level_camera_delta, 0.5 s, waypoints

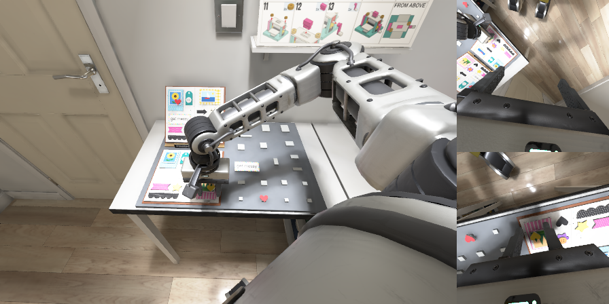R -54 437 265, -1 100 0, -100 -1 3, 41. L -290 62 142, 0 100 0, -82 0 -57, 110. Base. Head -35 46. Camera 1290, 0 72 69, 100 0 0

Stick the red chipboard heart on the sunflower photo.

R644505496500500499496 L500500500 B500500500
